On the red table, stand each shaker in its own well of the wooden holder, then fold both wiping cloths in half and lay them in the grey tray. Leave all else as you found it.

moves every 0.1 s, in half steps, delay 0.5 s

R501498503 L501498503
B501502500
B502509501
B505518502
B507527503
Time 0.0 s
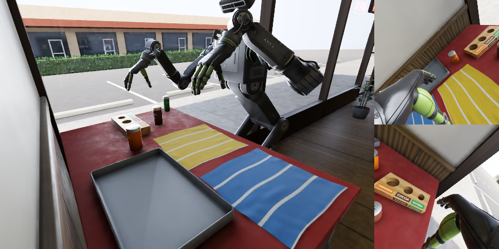C522 R436546495500600500412500453096t515488623i521606624m504606625r487607622l472604602e489550551 L520532405500600500588500547096t515512623i521394624m504394625r487393622l472396602e601529412

B509535504
B511542505
B513548506
B514552506
B515556507
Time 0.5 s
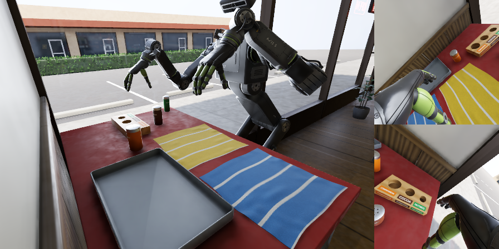C522 R438546487500600499412500453096t515488623i521606624m504606625r487607622l472604602e491550543 L522532398500600499588500547096t515512623i521394624m504394625r487393622l472396602e604529404

B515558507
B515559507
B515558507
B515556507
B514553506
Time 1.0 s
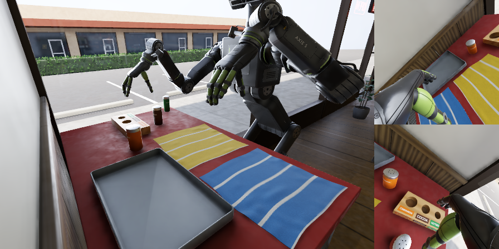C522 R446546456500600500413500451096t515488623i521606624m504606625r487607622l472604602e497550514 L531532369500600500587500549096t515512623i521394624m504394625r487393622l472396602e613529378

B513549505
B511542505
B509535504
B507528503
B506520502
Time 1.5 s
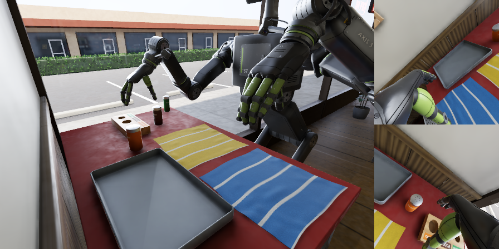C522 R456546421500600500414500449096t515488623i521606624m504606625r487607622l472604602e505550480 L544532336500600500586500552096t515512623i521394624m504394625r487393622l472396602e625529347

B503511502
hold
hold
hold
hold
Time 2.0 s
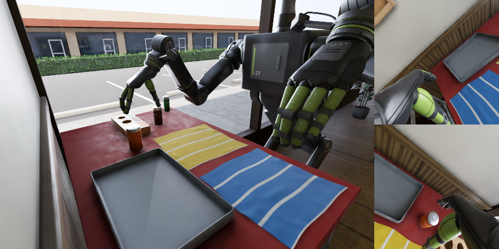C522 R462546401500600500415500447096t515488623i521606624m504606625r487607622l472604602e510550461 L551532317500600500585500553096t515512623i521394624m504394625r487393622l472396602e632529329

hold
hold
hold
hold
R487508509500502500500t500504501i500496501m500495500r500495500l500497502e489498513
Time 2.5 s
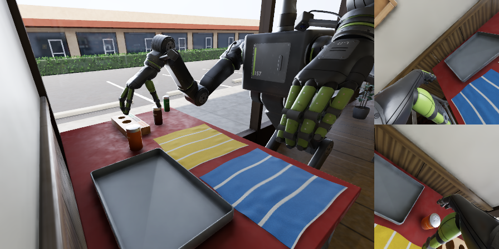C522 R462546400500600499415500447096t515488623i521606624m504606625r487607622l472604602e511550460 L551532317500600500585500553096t515512623i521394624m504394625r487393622l472396602e632529329

R472518511500506500500t500512501i500488501m500488500r500488500l500491505e481496526
R460524514500508500500t500508501i500488501m500488500r500488500e473492536
R457526515500508500500t500505500i500496500m500495500r500495500l500497502e470488539
R462524515500508500500t500501500i500501500r500497500l501497501e474488534
R470518512497506501500t500510501i500496500m500498500e481490526
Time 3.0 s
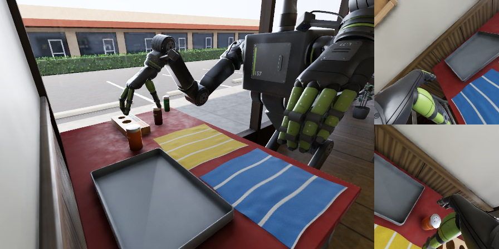C522 R461547400500600500415500448096t515489623i521604625m504605625r487605622l472604603e510550461 L551532316500600500585500553096t515512623i521394624m504394625r487393622l472396602e632529329

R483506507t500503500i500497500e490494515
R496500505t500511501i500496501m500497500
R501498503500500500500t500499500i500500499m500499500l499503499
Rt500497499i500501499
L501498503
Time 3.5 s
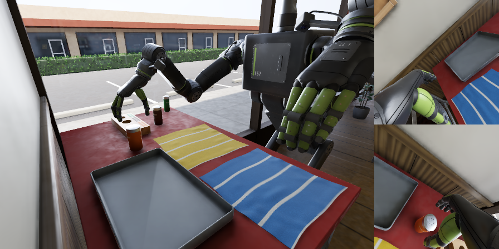C522 R450554403500600500411500454079t515500625i521594626m504595625r488593622l473592608e503547470 L551532316500600500585500553096t515512623i521394624m504394625r487393622l472396602e633529329

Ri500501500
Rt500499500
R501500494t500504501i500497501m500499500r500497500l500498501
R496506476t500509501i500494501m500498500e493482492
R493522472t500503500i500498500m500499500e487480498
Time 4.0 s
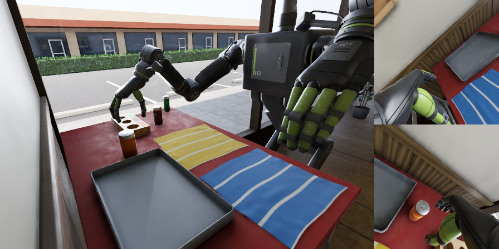C522 R450554403500600500411500454075t515502624i521592625m504592625r488593622l472593608e503547471 L551532316500600500585500553096t515512623i521394624m504394625r487393622l472396602e633529329

R495544487t500509500i500496500m500498500e490498515
R500554500500500500500t500497500i500501500e500514518
R500546504
R501528503
R503514504
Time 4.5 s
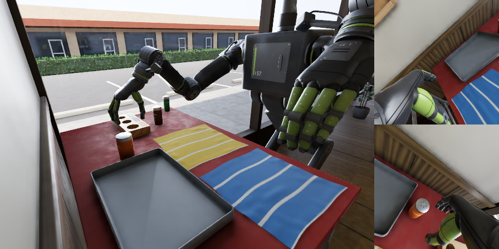C522 R449556399500600500411500454067t515508625i521588626m504591625r488590622l472592608e501545470 L551532316500600500585500553096t515512623i521394624m504394625r487393622l472396602e633529329

hold
hold
hold
hold
R501496503
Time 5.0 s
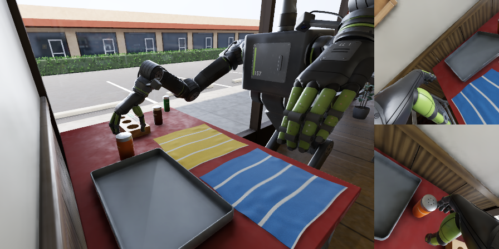C522 R449567398500600500411500454069t515505625i521589626m504590625r488590622l472592608e502548473 L551532316500600500585500553096t515512623i521394624m504394625r487393622l472396602e633529329

R500494504
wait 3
Rt500502500i500497500m500495500r500495500l500495501
hold
Ri500497500m500495500r500495500l500495500
Rt500502500i500497500m500495500r500495500l500496500
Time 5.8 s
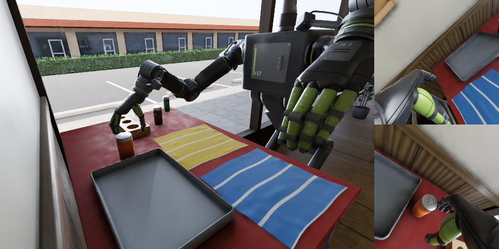C522 R449566399500600500411500454069t515505625i521589626m504590625r488590622l472592608e502548474 L551532316500600500585500553096t515512623i521394624m504394625r487393622l472396602e633529329

Ri500497500m500495500r500495500l500496500
Rt500502500i500497500m500495500r500495500l500495500
Rt500502500i500496500m500495500r500495500l500496500
Rt500503500i500496500m500495500r500495500l500496500
Ri500496500m500495500r500495500l500496500
Rt500503500i500495500m500495500r500495500l500496500
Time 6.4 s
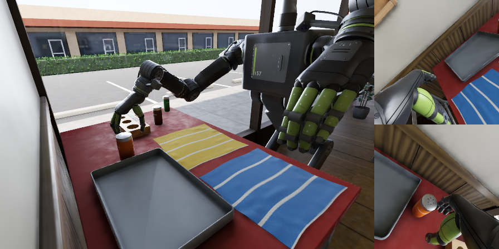C522 R449566399500600500411500454060t515508625i521584626m504581625r488582622l472583609e502548474 L551532316500600500585500553096t515512623i521394624m504394625r487393622l472396602e633529329

Rt500503500i500494500m500495500r500495500l500496500
Rt500504500i500494500m500495500r500495500l500495500
Rt500505500i500494500m500495500r500495500l500495500
Rt500506500i500493500m500495500r500495500l500495500
Rt500506500i500493500m500495500r500495500l500495500
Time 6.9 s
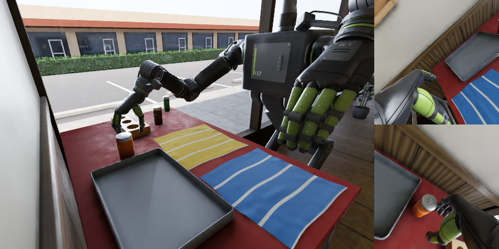C522 R449566399500600500411500454050t515511625i521578626m504573625r488574622l472576609e502548474 L551532316500600500585500553096t515512623i521394624m504394625r487393622l472396602e633529329

Rt500507500i500493500m500495500r500495500l500495500
Rt500507500i500493500m500495500r500495500l500495500
Rt500507500i500493500m500495500r500495500l500494500
Rt500507500i500493500m500495500r500495500l500494500
Rt500507499i500493499m500495499r500495500l500494500
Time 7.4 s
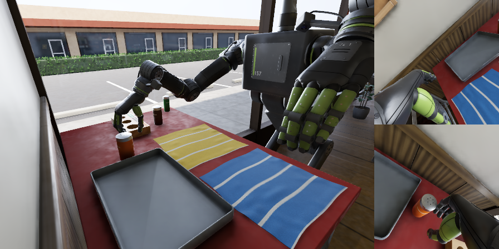C522 R449566399500600500411500454033t515519625i521568626m504565625r488566622l472568609e502548474 L551532316500600500585500553096t515512623i521394624m504394625r487393622l472396602e633529329

Rt500507499i500492499m500494499r500495500l501494500
Rt500506500i500494500m500495500r500495500l501494500
Rt500505500m500496500r500495500
Rt500505500m500497500
Rt500506500
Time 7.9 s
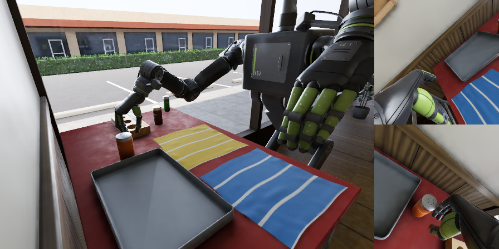C522 R449566399500600500411500454013t515529625i521557626m504557625r488558622l472559609e502548474 L551532316500600500585500553096t515512623i521394624m504394625r487393622l472396602e633529329

Rt500505500
R501488503t500505500
R501470503t500505499i500497499m500499500
R501448507t501511496i500493497m500497499
R499430515
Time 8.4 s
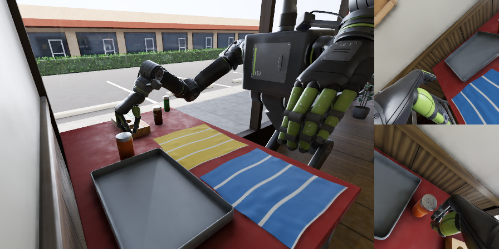C522 R449566399500600500411500454000t515538625i521551626m504551625r488552622l473553609e502548474 L551532316500600500585500553096t515512623i521394624m504394625r487393622l472396602e633529329

R492432534500496500500t500503499i500497499m500499500
R484458559500484500500
R480484582500476500500
R478496591498474499500
R478498591499476497500
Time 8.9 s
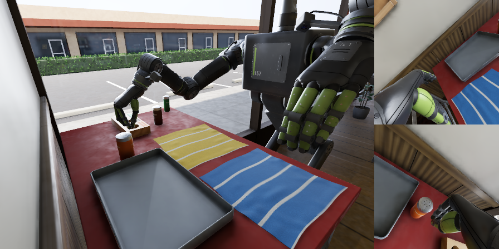C522 R449556400500600500411500454000t515542624i521551626m504549625r488551622l473553609e500544473 L551532316500600500585500553096t515512623i521394624m504394625r487393622l472396602e633529329

R479498588501476498500
R481498580500478500500
R484500564500480500500
R489508546500486500500
R494516530500494500500
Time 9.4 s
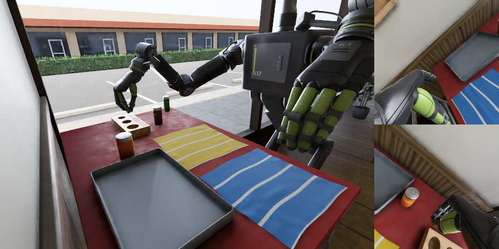C522 R443551421500600500422500437000t515541624i521551626m504550625r488551622l473553609e496545489 L551532317500600500585500553096t515512623i521394624m504394625r487393622l472396602e633529329

R497516519
R500506509
R500500504
hold
hold
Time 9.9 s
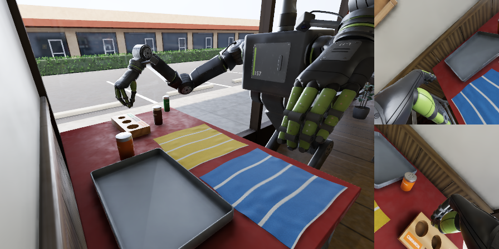C522 R439553436500600500433500426000t515541624i521551626m504550625r488551622l473553609e496546502 L551532316500600500585500553096t515512623i521394624m504394625r487393622l472396602e633529329

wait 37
R506496478497494501500t500500499i499500500m500503501r499502500l499502501
R510492452496486503500t500485502i500513502m499513502r499511502l497512502
R515488427495480502500t500468501i501529502m500532502r499530502l498531501
R517486410494476504500t500464500i500534500m500533500r500532500l501536497
R519486402493474505500t500475498i499522498r501522499l502520497
R521486403492476503500i499515497m500514498r501512498l502511496
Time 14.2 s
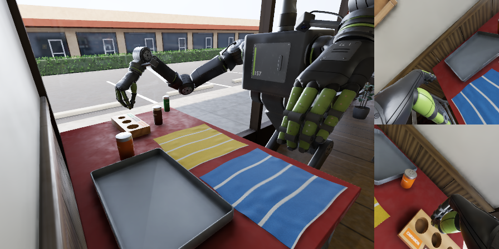C522 R439554436500600500433500426000t515541624i521551626m504550625r488551622l473553609e497547501 L551532316500600500585500553096t515512623i521394624m504394625r487393622l472396602e633529329

R520484405492476503500r501508498
R517486406491474505500r500506499
R515492418493476505500
R513502437494480504500r500501500
R508516457495488502500
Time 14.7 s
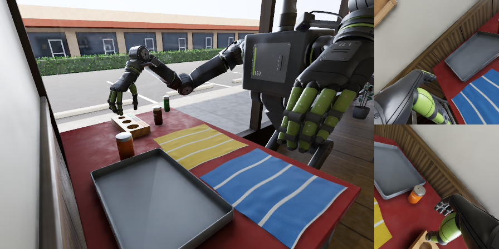C522 R443551413498600494450494414067t515504625i521586626m504586626r487586623l472587610e496543486 L551532316500600500585500553096t515512623i521394624m504394625r487393622l472396602e633529329

R503526475
R503520490
R501506498
hold
hold
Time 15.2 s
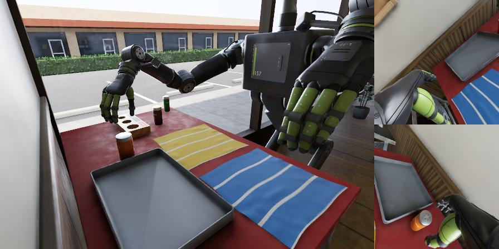C522 R447550390497599488470488405076t515501624i521593625m504592625r487593622l473591609e497537472 L551532316500600500585500553096t515512623i521394624m504394625r487393622l472396602e633529329

R499514502t500506500i500494500m500495500r500495500l500498501
R500534500
R500544500499502502500t500502500i500499500m500499500r500495500
R499544502t500507500i500497500m500498499
R499536502t500501500i500498500m500498500l499501500
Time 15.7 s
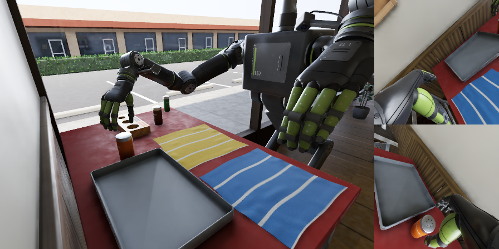C522 R447554387496599487470487405076t515501624i521593625m504592625r488593622l473591609e498538471 L551532316500600500585500553096t515512623i521394624m504394625r487393622l472396602e633529329

R501528503i500498500
R501512503l500501500
R501502503
hold
Rl500499500
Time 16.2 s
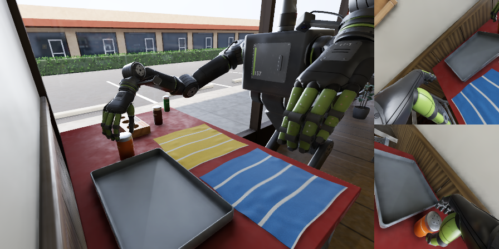C522 R447565387496599487470486406062t515509624i521586625m504587625r488587622l473589609e500543471 L551532316500600500585500553096t515512623i521394624m504394625r487393622l472396602e633529329

Rt500506500i500494500m500495500r500495500l500496500
Rl500496500
Rt500506500i500495500m500495500r500495500l500495500
Rt500505500i500495500m500495500r500495500l500495500
Ri500495500m500495500r500495500l500496500
Rt500504500i500495500m500495500r500495500l500496500
